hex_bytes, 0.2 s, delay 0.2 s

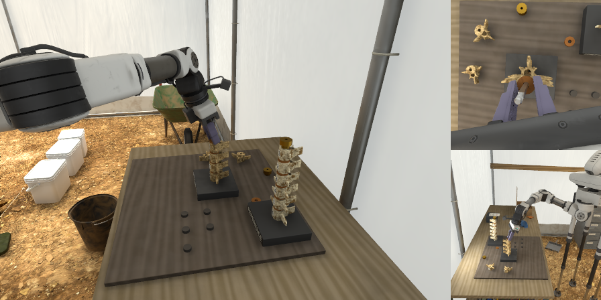R -34 324 729, 31 94 16, 45 0 -89, 24. Base. Camera 502, 0 45 89, 100 0 0

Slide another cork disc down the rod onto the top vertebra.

800800800800800800AEC800800800
